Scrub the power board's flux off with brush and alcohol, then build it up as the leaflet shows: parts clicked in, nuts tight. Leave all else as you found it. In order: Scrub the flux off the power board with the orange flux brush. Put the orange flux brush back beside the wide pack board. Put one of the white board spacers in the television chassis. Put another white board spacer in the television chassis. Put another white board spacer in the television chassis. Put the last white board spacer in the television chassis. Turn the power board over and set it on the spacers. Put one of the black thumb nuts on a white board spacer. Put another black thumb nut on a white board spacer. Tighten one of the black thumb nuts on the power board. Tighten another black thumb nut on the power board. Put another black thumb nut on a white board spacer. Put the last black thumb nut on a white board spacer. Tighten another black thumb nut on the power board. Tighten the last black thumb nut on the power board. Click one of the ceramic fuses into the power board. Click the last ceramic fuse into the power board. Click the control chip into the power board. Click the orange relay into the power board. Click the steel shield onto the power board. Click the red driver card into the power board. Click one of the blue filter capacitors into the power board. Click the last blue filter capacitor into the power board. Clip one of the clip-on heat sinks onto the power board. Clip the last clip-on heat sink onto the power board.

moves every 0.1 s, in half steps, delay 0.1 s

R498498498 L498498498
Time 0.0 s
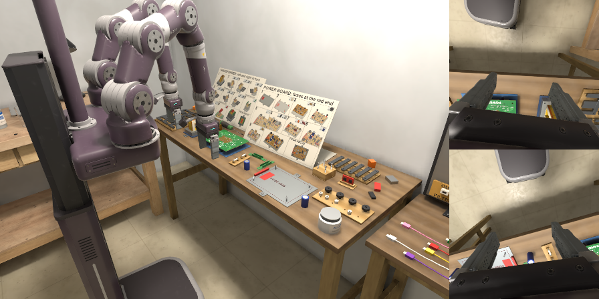C528 R478635504500600500449500586094e466512485 L434635575500600500451500587094e423510562

B503502501
B510506502
B519511504
B528517507
B536522509
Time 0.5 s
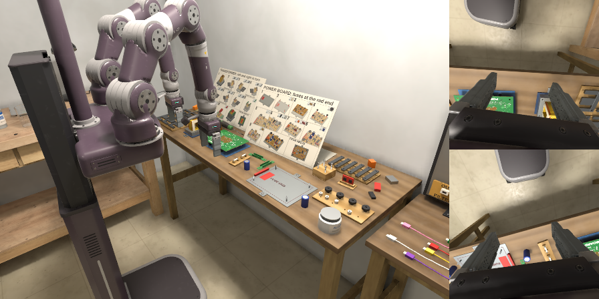C528 R481635512500600501448500586094e470512493 L437635582500600501450500586094e426510570

B543526511
R502500502 B549530512
B553532513
B555533514
B556534514
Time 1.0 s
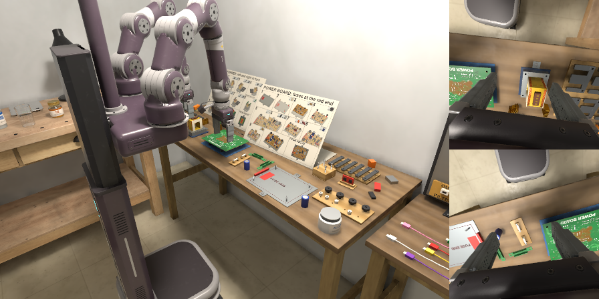C528 R494635545500600500444500583094e484512525 L447635613500600500446500584094e436510599

B555534514
B553533513
B549530512
B543526511
B536521509
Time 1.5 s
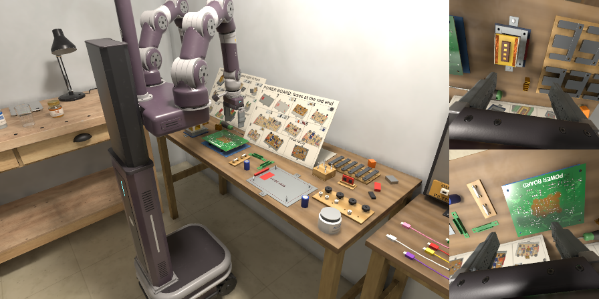C528 R506635579500600500440500580094e496512558 L455635645500600500441500581094e445510630

B528517507
B519512505
B510506502
hold
hold
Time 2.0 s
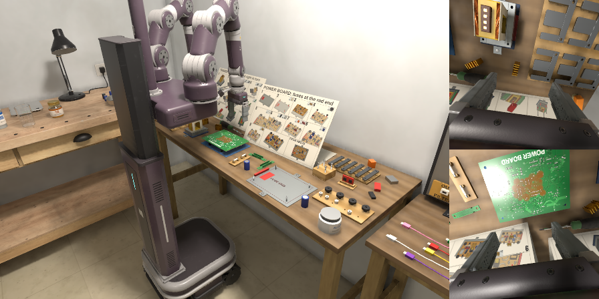C528 R509635589500600500439500579094e500512568 L457635654500600500440500580094e447510640

hold
hold
L502500502
hold
hold
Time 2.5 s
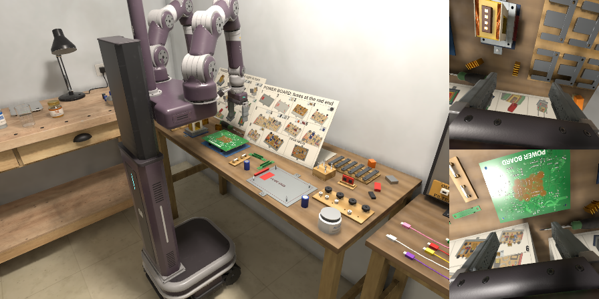C528 R509635589500600500439500579094e500512568 L457635654500600500440500580094e448510640

hold
L492504521500496500495
L487510549500490500486
L482516570500486500500
L475520583500484500491
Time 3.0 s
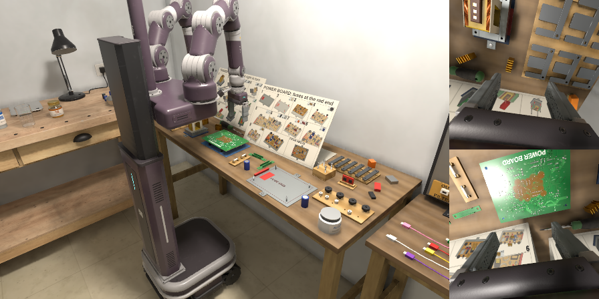C528 R509635589500600500439500579094e500512568 L455637664500600499435501576080e445514645

L474520591502484500500
L473520593502484500492
L473520593502482500500
L473520593502482500491
L474520591504484503500
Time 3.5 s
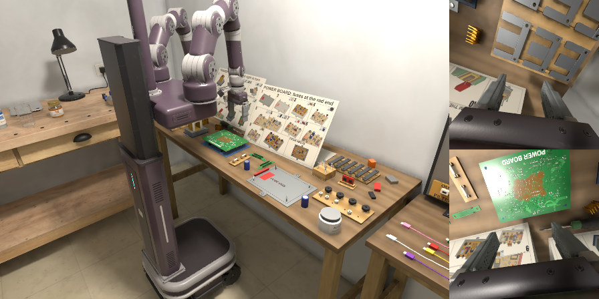C528 R509635589500600500439500579094e500512568 L449644690501600499424501565054e437526658

L476520591504484503492
L476526587502482500500
L479532575502484500500
L486540546
L495542515
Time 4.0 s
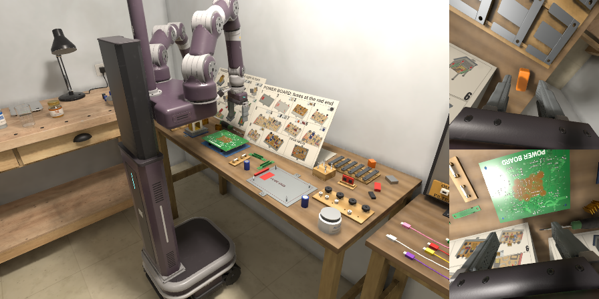C528 R509635589500600500439500579094e500512568 L443652711500600499416500554046e433543666

L500526500
hold
hold
hold
hold
hold
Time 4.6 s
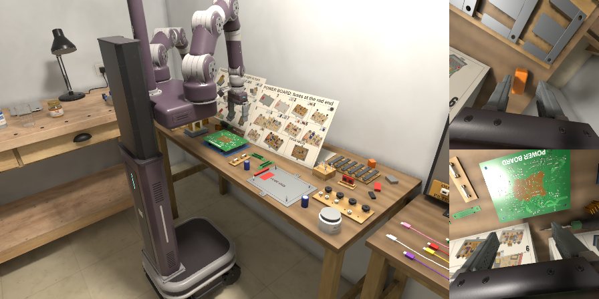C528 R509635589500600500439500579094e500512568 L443656711500600500416500554046e433547666

hold
L499496496
hold
L501496496
hold
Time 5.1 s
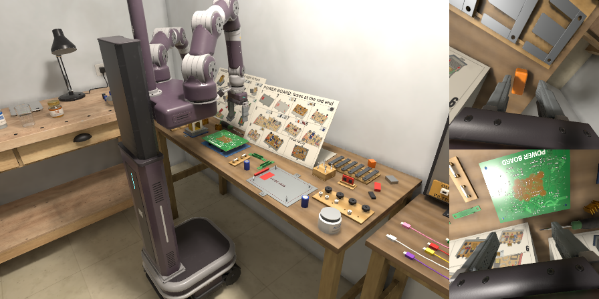C528 R509635589500600500439500579094e500512568 L443656711500600500416500554046e433546666

hold
L510506502500502498490
L519518505500504498500
L515534505500504500500
L506542501
L501528496
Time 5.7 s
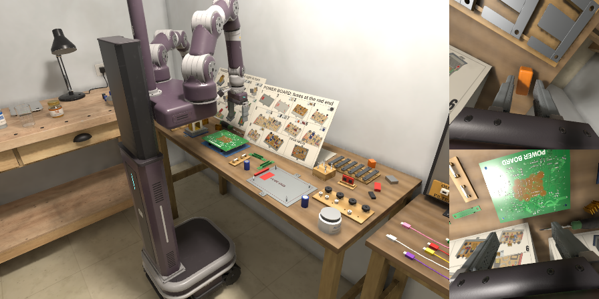C528 R509635589500600500439500579094e500512568 L446662712500600499417500556036e434554667

L499508496
hold
hold
hold
L500498498500500500464
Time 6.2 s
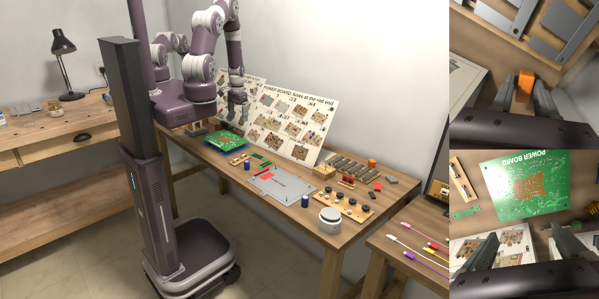C528 R509635589500600500439500579094e500512568 L446664712500600500417500556036e434555667

hold
hold
hold
L498492498
L498468498
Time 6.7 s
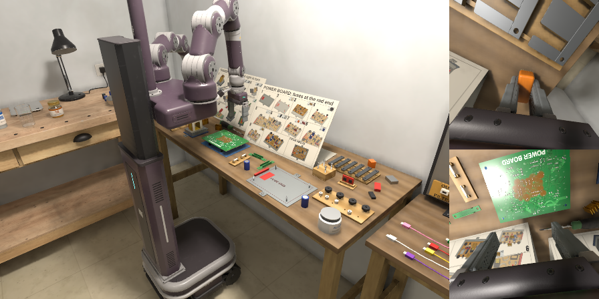C528 R509635589500600500439500579094e500512568 L446664712500600500417500556023e434555667

L499442494
L496420479
L492406462500500500500
L489404447
L488412443
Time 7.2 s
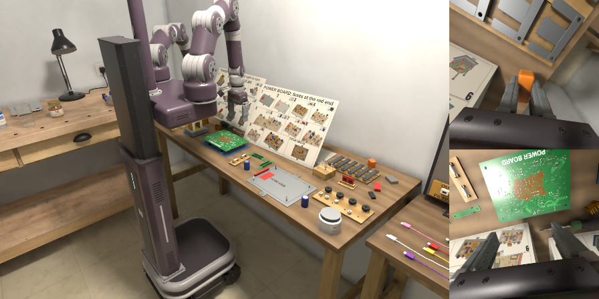C528 R509635589500600500439500579094e500512568 L445646707500600501417500556023e433532662

L489428449
L492446462
L496472479
hold
hold
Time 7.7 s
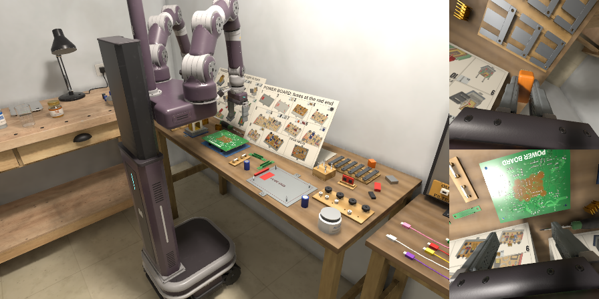C528 R509635589500600500439500579094e500512568 L443632697500600500417500556023e432520656

hold
hold
B499496500
B497490500
B495483500
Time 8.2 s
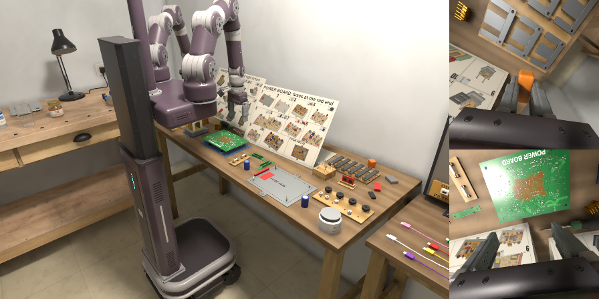C528 R510635588500600500439500579094e501512566 L443632696500600500417500556023e433520654

B493475500
B491468499
L501494494 B489462499
B487456499
B486450500
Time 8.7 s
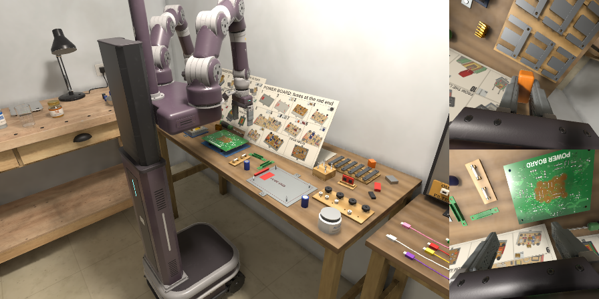C528 R516635571500600500439500580094e508512548 L450632680500600500417500556023e440519636

B484445500
B483442499
B482438499
B482436499
B481433499
